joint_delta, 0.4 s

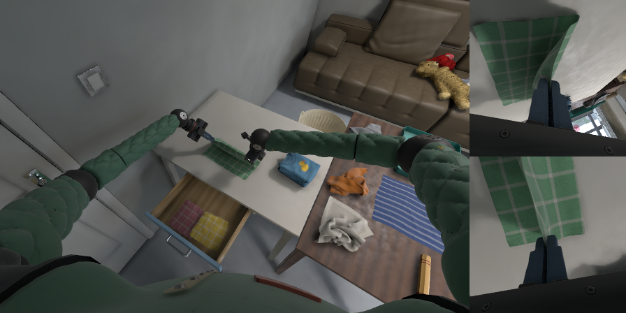R joints 62 28 -99 91 -126 60 14, 736 -19 846, 17 11 -98, 86 -51 9, 2. L joints 37 34 -50 70 90 -61 -119, 851 203 854, 8 -67 -74, 75 -44 49, 2. Torso joints 938. Base. Head 6 53. Camera 140 9 1688, 59 6 -81, 10 -100 0

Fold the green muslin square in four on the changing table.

R486490490506452505535498 L478508506504505508482503 B500500500
